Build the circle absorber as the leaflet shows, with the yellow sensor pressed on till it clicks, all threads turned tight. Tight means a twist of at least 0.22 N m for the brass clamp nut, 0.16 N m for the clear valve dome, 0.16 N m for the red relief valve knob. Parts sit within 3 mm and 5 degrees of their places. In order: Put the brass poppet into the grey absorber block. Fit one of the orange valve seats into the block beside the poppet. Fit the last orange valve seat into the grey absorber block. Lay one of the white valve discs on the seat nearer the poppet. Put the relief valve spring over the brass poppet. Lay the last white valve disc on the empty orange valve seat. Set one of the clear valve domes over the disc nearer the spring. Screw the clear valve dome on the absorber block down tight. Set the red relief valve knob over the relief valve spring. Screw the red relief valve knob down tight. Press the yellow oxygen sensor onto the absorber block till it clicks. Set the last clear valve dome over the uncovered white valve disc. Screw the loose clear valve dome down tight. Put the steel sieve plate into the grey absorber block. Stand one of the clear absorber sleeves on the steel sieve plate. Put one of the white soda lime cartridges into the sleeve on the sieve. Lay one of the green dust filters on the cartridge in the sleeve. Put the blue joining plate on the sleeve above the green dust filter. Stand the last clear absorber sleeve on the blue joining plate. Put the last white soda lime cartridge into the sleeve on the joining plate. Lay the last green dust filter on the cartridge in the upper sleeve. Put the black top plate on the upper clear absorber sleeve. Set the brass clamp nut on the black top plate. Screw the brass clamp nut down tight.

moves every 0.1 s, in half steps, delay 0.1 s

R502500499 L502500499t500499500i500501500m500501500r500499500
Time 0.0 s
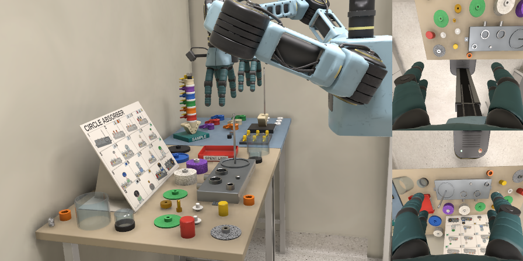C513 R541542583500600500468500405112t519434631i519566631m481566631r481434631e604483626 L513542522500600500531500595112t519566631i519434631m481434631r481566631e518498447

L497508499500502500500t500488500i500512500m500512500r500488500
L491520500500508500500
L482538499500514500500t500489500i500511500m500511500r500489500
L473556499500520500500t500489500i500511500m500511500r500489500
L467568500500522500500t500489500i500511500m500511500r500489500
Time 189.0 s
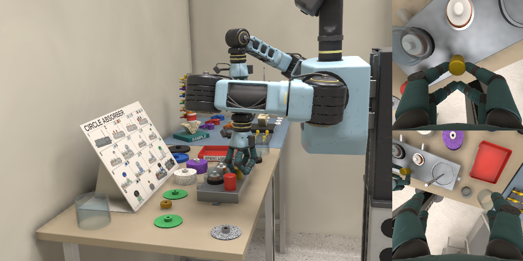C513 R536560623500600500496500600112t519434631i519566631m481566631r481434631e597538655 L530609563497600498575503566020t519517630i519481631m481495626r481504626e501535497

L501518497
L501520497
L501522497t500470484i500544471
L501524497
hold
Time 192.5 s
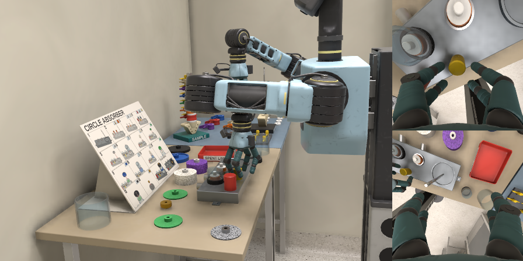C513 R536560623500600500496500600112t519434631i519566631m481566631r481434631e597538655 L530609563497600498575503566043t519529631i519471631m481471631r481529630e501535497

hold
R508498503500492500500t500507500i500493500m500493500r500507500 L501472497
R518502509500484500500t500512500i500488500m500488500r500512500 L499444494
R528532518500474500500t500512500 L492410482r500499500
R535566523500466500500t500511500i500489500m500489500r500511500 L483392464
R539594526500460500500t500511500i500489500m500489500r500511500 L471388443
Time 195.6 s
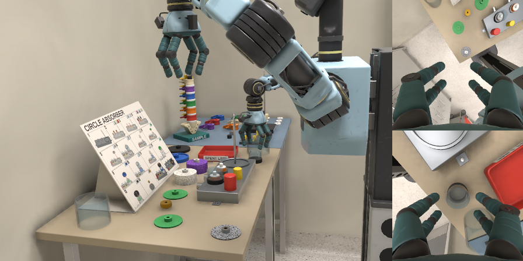C513 R552607636500600500434500575061t519461631i519539631m481539631r481461631e625535650 L489520491500600500575500566042t519529631i519471631m481471631r481529631e526501434

R501522497
R501534497
R501538497 L502498499
R499534498
R502528499
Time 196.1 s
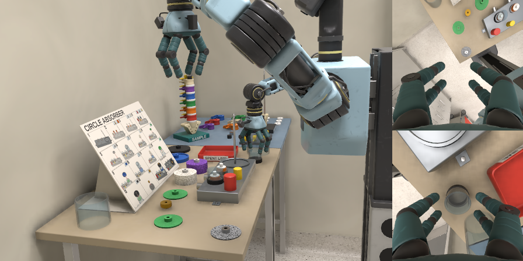C513 R552613636500600500434500575061t519461631i519539631m481539631r481461631e623536651 L489519491500600500575500566042t519529631i519471631m481471631r481529631e526501434

R502518499
R502508499500500500500
hold
Rt500506500i500494500m500494500r500506500
Rt500512500i500488500m500488500r500512500
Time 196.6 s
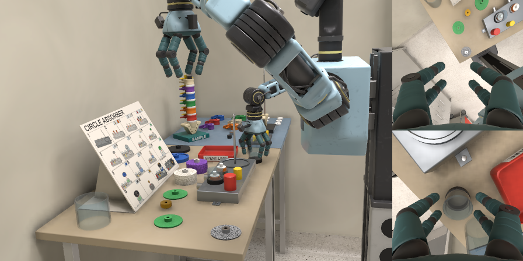C513 R552615636500600500434500575060t519462631i519538631m481538631r481462631e622537651 L489519491500600500575500566042t519529631i519471631m481471631r481529631e526501434

Rt500512500i500488500m500488500r500512500
Rt500511500i500488500m500488500r500512500
Rt500503499i500495499m500495499r500505499
Rt500507498i500488497m500488497r500512497
Rt500511496i500482494m500482494r500518494
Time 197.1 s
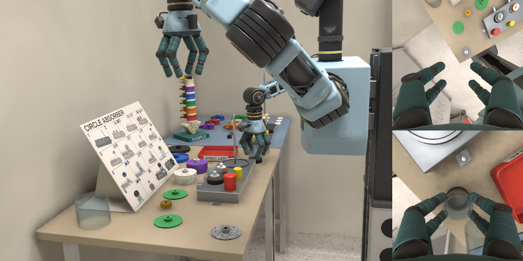C513 R552615636500600500434500575037t519474631i519527631m481527631r481473631e622537651 L489519491500600500575500566042t519529631i519471631m481471631r481529631e526501434

Rt500513497i500481494m500481494r500519494
Ri500483495
R501496497
R501492497t500511497i500483495
R502488499
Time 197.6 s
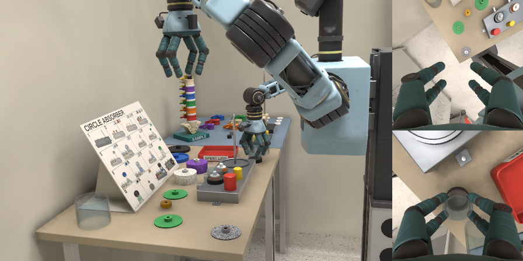C513 R552615636500600500434500575033t519476630i519525630m481525630r481475630e623537651 L489519491500600500575500566042t519529631i519471631m481471631r481529631e526501434

R502484499
R502480499
R502474499
R502474499
R501476497
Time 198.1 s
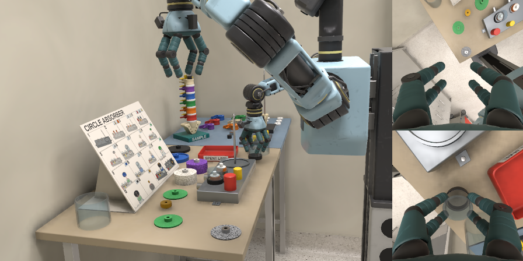C513 R552611636500600500434500575033t519476630i519525630m481525630r481475630e624536651 L489519491500600500575500566042t519529631i519471631m481471631r481529631e526501434

R501480497
R502484499
hold
hold
hold
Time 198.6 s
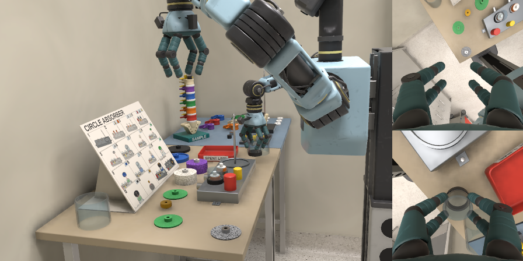C513 R552608636500600500434500575033t519476630i519525630m481525630r481475630e624535651 L489519491500600500575500566042t519529631i519471631m481471631r481529631e526501434

hold
R501482497
R501464497
R502438499
R502424499
R502420499e505502497
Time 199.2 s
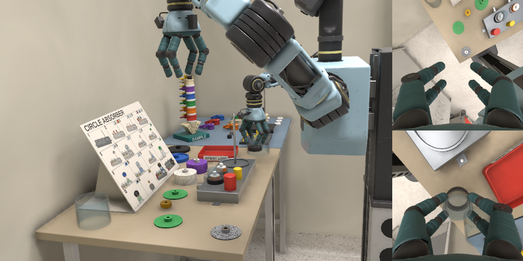C513 R552602636500600500434500575033t519476630i519525630m481525630r481475630e625534650 L489519491500600500575500566042t519529631i519471631m481471631r481529631e526501434

R502426499
R502442499
R502456499
R502474499
hold
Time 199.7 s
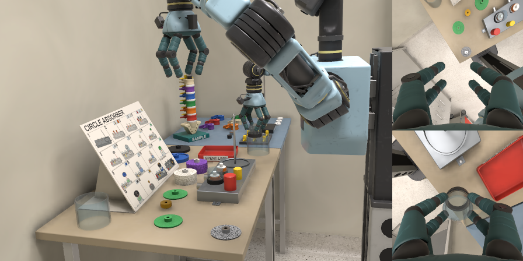C513 R552588636500600500434500575033t519476630i519525630m481525630r481475630e627534650 L489519491500600500575500566042t519529631i519471631m481471631r481529631e526500434

hold
hold
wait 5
B500497500
B500487500
B501472500
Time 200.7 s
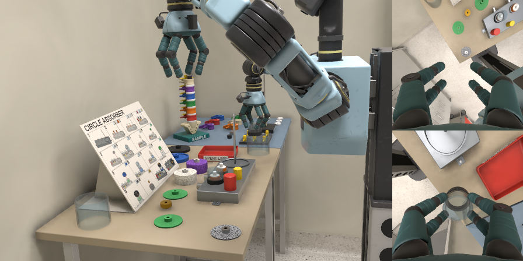C513 R552588637500600501434500575033t519476630i519525630m481525630r481475630e627534652 L490520492500600500575500566042t519529631i519471631m481471631r481529631e526500436

B501459500
B501450499
B501445499
B502445499
B501451500
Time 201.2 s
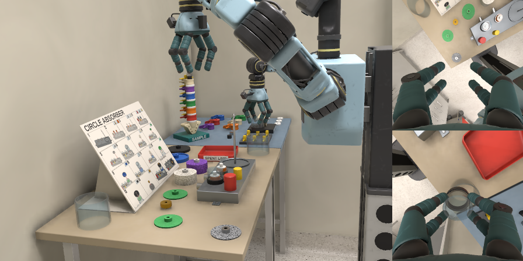C513 R560588663500600500434500575033t519476630i519525630m481525630r481475630e634534676 L497519519499600500575501566042t519529631i519471631m481471631r481529631e533500461

B501461500
R498496492 B500474500
B500488499
hold
Rt499511497i501483495m501482495r501517495
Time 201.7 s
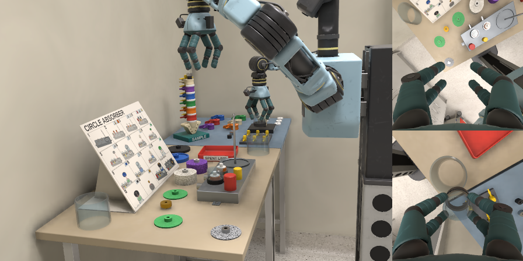C513 R563588674500600500434500575033t519476630i519525630m481525630r481475630e638534688 L500519530500600500575500566042t519529631i519471631m481471631r481529631e536501472

hold
hold
Ri501483495m501482495r501517495
Ri501483495m501482494r501517495
Ri501483495m501482494r501517495
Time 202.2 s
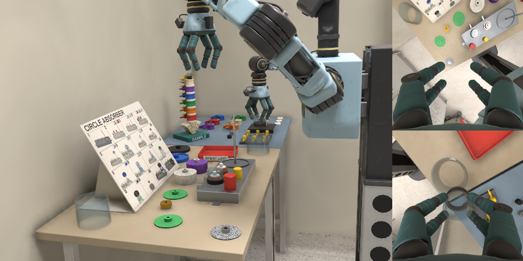C513 R563588674500600500434500575033t519476630i519525630m481525630r481475630e638534688 L500519530500600500575500566042t519529631i519471631m481471631r481529631e536500472

Ri501483495m501482494r501517495
Ri501483495m501482494r501517495
Ri501483495m501482494r501517495
Ri501483495m501482494r501517495
Ri501483495m501482494r501517495
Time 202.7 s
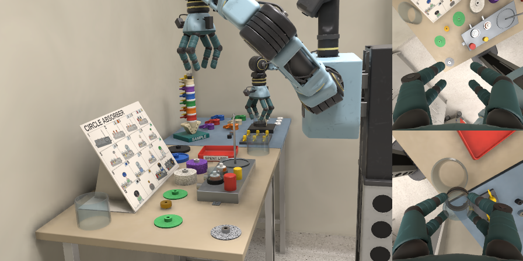C513 R563588674500600500434500575033t519476630i519525630m481525630r481475630e638534688 L500519530500600500575500566042t519529631i519471631m481471631r481529631e536500472

R502496499i501483495m501482494r501517495
R493478499500496500500i501483495m501482494r501517495
R480454500500490500500i501483495m501482494r501517495
R453430498500482500500i501483495m501482494r501517495
R424414489500476500500i501483495m501482494r501517495
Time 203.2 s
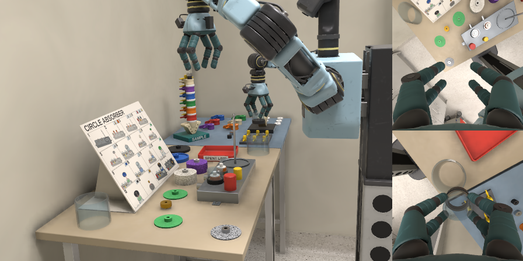C513 R560582674500600500431500572033t519476630i519525630m481525630r481475630e634536689 L500519530500600500575500566042t519529631i519471631m481471631r481529631e536500472

R402416470500472500500i501483495m501482494r501517495
R392426448500472500500i501483495m501482494r501517495
R395440425500472500500i501483495m501482494r501517495
R399454406501472502500i501483495m501482494r501517495e345502488
R408466391501470502500i501483495m501482494r501517495e361478476 Le500500500
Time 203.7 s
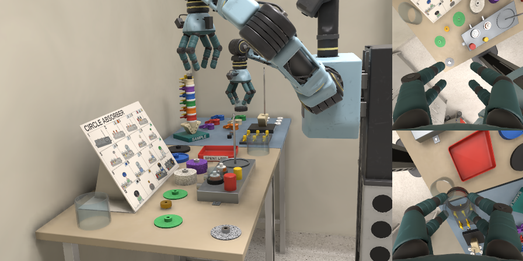C513 R538568664501600499418501557033t519476630i519525630m481525630r481475630e603541692 L500519530500600500575500566042t519529631i519471631m481471631r481529631e536500472

R415476383501470502500i501483495m501482494r501517495e377458467
R421484378501470502500i501483495m501482494r501517495e386448458
R426490373501470502500i501483495m501482494r501517495e395438449
R433496370501472502500i501483495m501482494r501517495e401448442
R437502368499472503500i501483495m501482494r501517495e400464432
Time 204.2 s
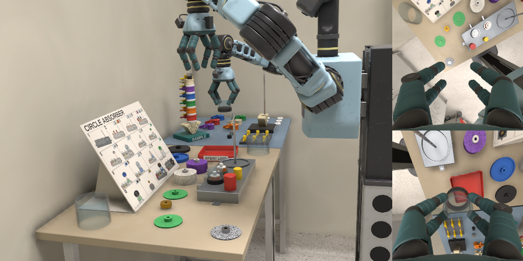C513 R522565642501600500408501540033t519476630i519525630m481525630r481475630e583534686 L500519530500600500575500566042t519529631i519471631m481471631r481529631e536500472

R444508365498472501500i501483495m501482494r501517495e400482423
R450516362498470501500i501483495m501482494r501517495e407490418
R458524361499470503500i501483495m501482494r501517495
R467534361499470503500i501483495m501482494r501517495
R481546363499470503500i501483495m501482494r501517495
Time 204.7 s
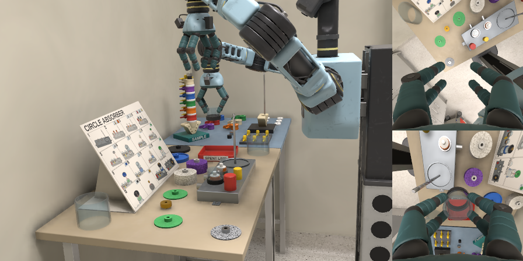C513 R510568612501600501402501519033t519476630i519525630m481525630r481475630e559528667 L500519529500600500575500566042t519529631i519471631m481471631r481529631e536500472

R494560368498472501500i501483495m501482494r501517495
R513576380496472502500i501483495m501482494r501517495
R527588393496472502500i501483495m501482494r501517495
R537594417496472502500i501483495m501482494r501517495
R539590440498476501500i501483495m501482494r501517495
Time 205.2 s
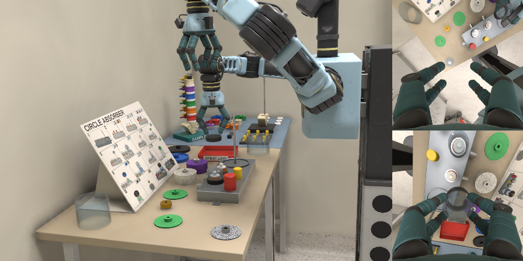C513 R510581589500600501400500500033t519476630i519525630m481525630r481475630e550533654 L500519529500600500575500566042t519529631i519471631m481471631r481529631e536500472

R530578464498482501500i501483495m501482494r501517495
R520564482498488501500i501483495m501482494r501517495
R512542492i501483495m501482494r501517495
Ri501483495m501482494r501517495
Ri501483495m501482494r501517495
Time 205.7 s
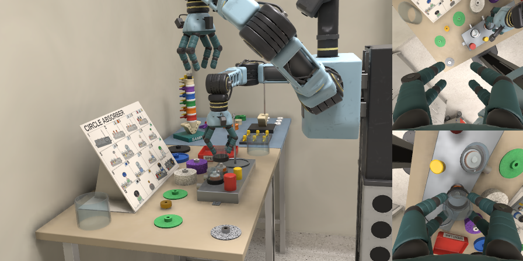C513 R514595582500600500401500490033t519476630i519525630m481525630r481475630e548540651 L500519529500600500575500566042t519529631i519471631m481471631r481529631e536500472

Ri501483495m501482494r501517495
Ri501483495m501482494r501517495
Ri501483495m501482494r501517495
Ri501483495m501482494r501517495
Ri501483495m501482494r501517495
R503498503i501483495m501482494r501517495
R504498505i501483495m501482494r501517495
Ri501483495m501482494r501517495
Ri501483495m501482494r501517495
Ri501483495m501482494r501517495
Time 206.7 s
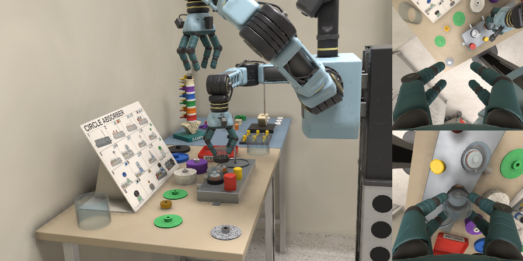C513 R515596582500600500401500489033t519476630i519525630m481525630r481475630e548540651 L500519529500600500575500566042t519529631i519471631m481471631r481529631e536500472

Ri501483495m501482494r501517495
Ri501483495m501482494r501517495
Ri501483495m501482494r501517495
R500500500i501483495m501482494r501517495
R500502500i501483495m501482494r501517495
R502506499i501483495m501482494r501517495
R503510501i501483495m501482494r501517495
R503512501i501483495m501482494r501517495
R503512501i501483495m501482494r501517495
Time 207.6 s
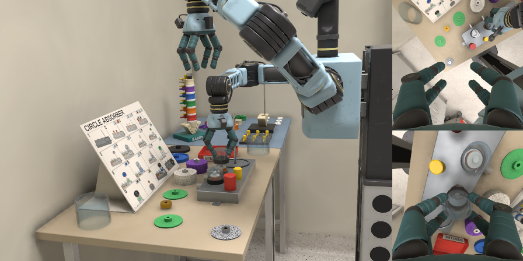C513 R514597582500600500401500489033t519476630i519525630m481525630r481475630e548541651 L500519529500600500575500566042t519529631i519471631m481471631r481529631e536500472

R503512501i501483495m501482494r501517495
R503512501i501483495m501482494r501517495
R503512501i501483495m501482494r501517495
R503512501i501483495m501482494r501517495
R503514501i501483495m501482494r501517495
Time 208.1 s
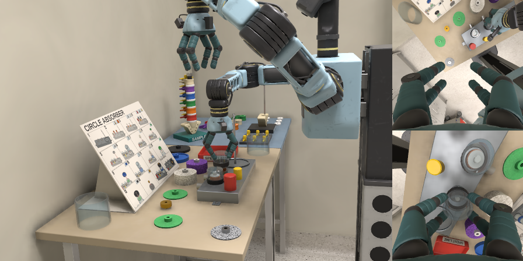C513 R514600582500600500401500489033t519476630i519525630m481525630r481475630e548542651 L500519529500600500575500566042t519529631i519471631m481471631r481529631e536500472

R503514501i501483495m501482494r501517495
R503512503i501483495m501482494r501517495
R503512503i501483495m501482494r501517495
R503512501i501483495m501482494r501517495
R503512501i501483495m501482494r501517495
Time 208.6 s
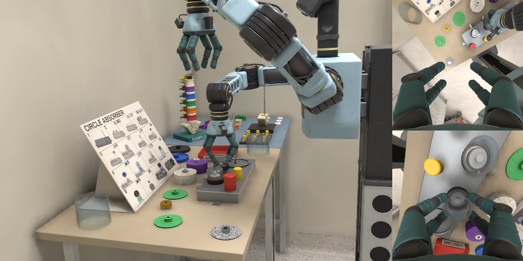C513 R514603582500600500401500489033t519476630i519525630m481525630r481475630e548543651 L500519529500600500575500566042t519529631i519471631m481471631r481529631e536500472

R503510501i501483495m501482494r501517495
R503508501i501483495m501482494r501517495
R503506501i501483495m501482494r501517495
R503504501i501483495m501482494r501517495
R503506501i501483495m501482494r501517495
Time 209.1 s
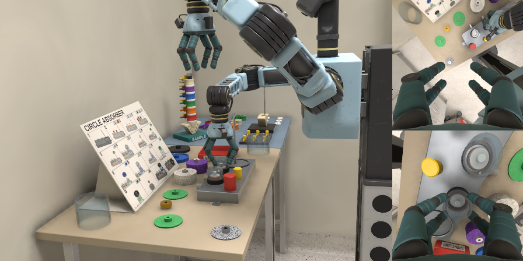C513 R514605582500600500401500489033t519476630i519525630m481525630r481475630e548544651 L500519529500600500575500566042t519529631i519471631m481471631r481529631e536500472

R503508501i501483495m501482494r501517495
R503498501i501483495m501482494r501517495
Ri501483495m501482495r501517495
Ri501483495m501482495r501517495
Ri501483495m501482495r501517495
Ri501483495m501482494r501517495
Ri501483495m501481494r501517495
Ri501483495m501481494r501517495
R501500502500532500500i501483495m501482494r501517495
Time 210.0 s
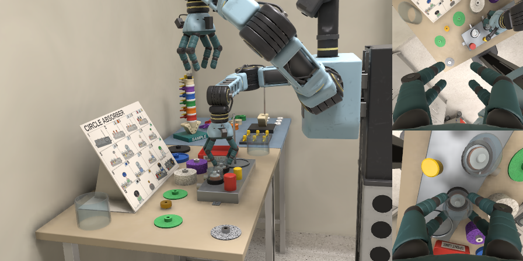C513 R514605582500600500401500489033t519476630i519525630m481525630r481475630e548544651 L500519529500600500575500566042t519529631i519471631m481471631r481529631e536500472

R501500502500578500500i501483495m501482494r501517495
R503500501500616500500i501483495m501482494r501517495
R503500501498636501500i501483495m501482495r501517495
R503500503498642501500i501483495m501482494r501517495
R503500503498644501500i501483495m501482494r501517495
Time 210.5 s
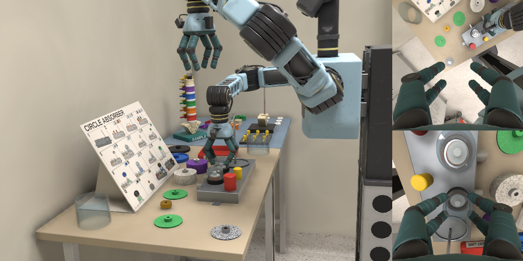C513 R514605582500600500409500542033t519476630i519525630m481525630r481475630e548545650 L500519529500600500575500566042t519529631i519471631m481471631r481529631e536500472

R503500503499644498500i501483495m501482494r501517495
R503500503499644498500i501483495m501482495r501517495
R503500503499644498500i501483495m501482495r502517495
R503500503500644500500i502483495m501482495r502517495
R503500503500644500500i502483495m501482495r502517495
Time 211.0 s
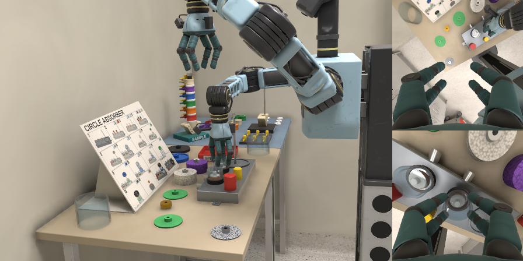C513 R514605582500600500489500599033t519476630i519525630m481525630r481475630e549546651 L500519529500600500575500566042t519529631i519471631m481471631r481529631e536500472

R503500501500644500500i502483495m501482495r502517495
R503500501500644500500i502483495m502482495r502517495
R503500501500644500500i502483495m502482495r502517495
R503500501500644500500i502483495m502482494r502517495
R503500501500644500500i502483495m502482494r502517495
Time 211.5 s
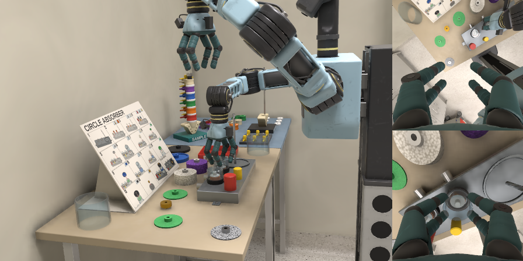C513 R514605582500600500580500560033t519476630i519525630m481525630r481475630e549548651 L500519529500600500575500566042t519529631i519471631m481471631r481529631e536500472

R503500501500644500500i502483495m502482494r502517495
R503500501498644501500i502483495m502482494r502517495
R503500501498644501500i502483495m502482494r502517495
R503500501497644499500i502483495m502482494r502517495
R503500501499644498500i502483495m502482495r502517495
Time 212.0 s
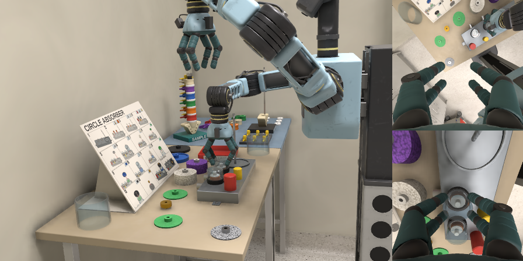C513 R514605582500600500588500453033t519476630i519525630m481525630r481475630e549551650 L500519529500600500575500566042t519529631i519471631m481471631r481529631e536500472

R503500501499644498500i502483495m502482495r502517495
R503500501500644500500i502483495m502482494r502517495
R503500501500642500500i502483495m502482494r502517495
R503500501500610500500i502483495m502482494r502517495
R503500501500566500500i502483495m502482494r502517495
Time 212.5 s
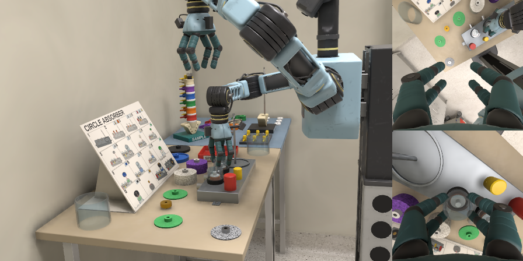C513 R514605582500600500506500400033t519476630i519525630m481525630r481475630e550554650 L500519529500600500575500566042t519529631i519471631m481471631r481529631e536500472

Ri502483495m502482494r502517495
Ri502483495m502482494r502517495
Ri502483495m502482494r502517495
Ri502483495m502482494r502517495
Rt500507498i501489497m501488497r501511497
Rt500502500i500497500m500497500r500503500
Rt500498500i500502500m500502500r500498500
Rt500496500i500504500m500504500r500497500
Rt500493500i500507500m500507500r500493500
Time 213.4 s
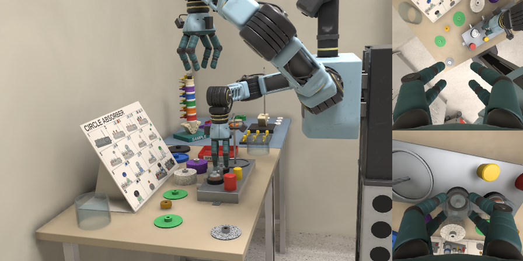C513 R514605582500600500487500401036t519474630i519526631m481527631r481474631e550554650 L500519529500600500575500566042t519529631i519471631m481471631r481529631e536500472

Rt500492500i500508500m500508500r500492500
Ri500506500m500505500
hold
R503498501500488500500r500499500
R503498501500446500500t500500501
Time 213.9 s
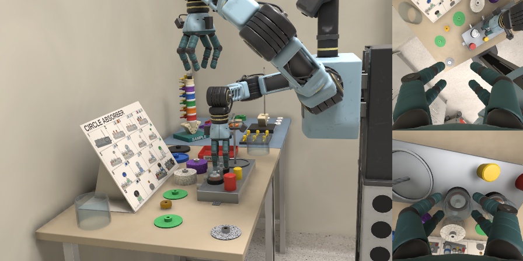C513 R514605582500600500487500401052t519466630i519534631m481534631r481466631e550554650 L500519529500600500575500566042t519529631i519471631m481471631r481529631e536500472

R503500501500404500500
R503500501500374500500
R503500501500364500500
R501498502500362500500
R503498501499360503500
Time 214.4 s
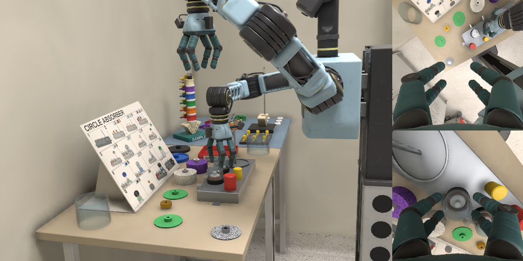C513 R514605582501600500556500417052t519466631i519534631m481534631r481466631e549552650 L500519529500600500575500566042t519529631i519471631m481471631r481529631e536500472

R503500501499360503500
R503498501501360502500
R502498504501360502500
R503498501500360500500
R503500501500358500500
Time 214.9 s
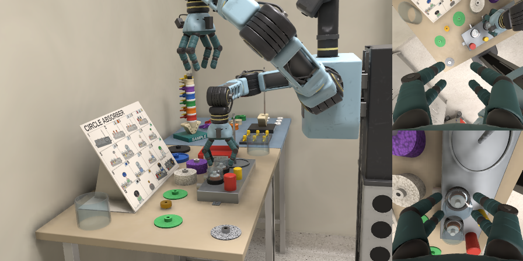C513 R514605582500600500600500503052t519466631i519534631m481534631r481466631e549549651 L500519529500600500575500566042t519529631i519471631m481471631r481529631e536500472

R503500501500360500500
R503498501501360502500
R503498501501360502500
R503498501501358502500
R503500501500358500500
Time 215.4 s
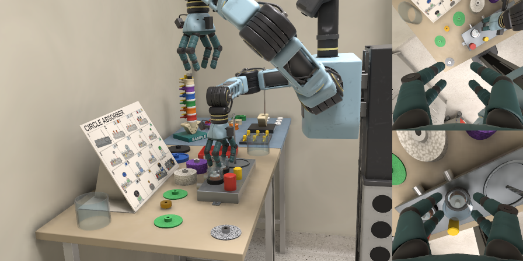C513 R514605582500600500559500580052t519466631i519534631m481534631r481466631e549548650 L500519529500600500575500566042t519529631i519471631m481471631r481529631e536500472

R503500501500360500500
R503498503500360500500
R503498503498360501500
R503498503498360501500
R503500501500360500500
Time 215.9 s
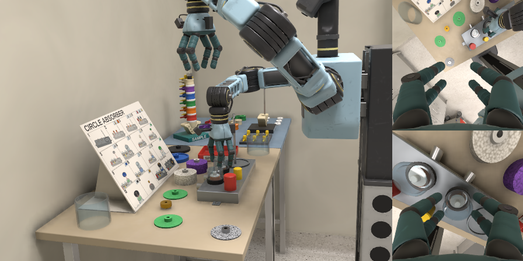C513 R515605582500600500454500589052t519466631i519534631m481534631r481466631e549546651 L500519529500600500575500566042t519529631i519471631m481471631r481529631e536500472

R501500502501360502500
R501500502501360502500
R501498502500360500500
R503498501500360500500
R503498501500358500500
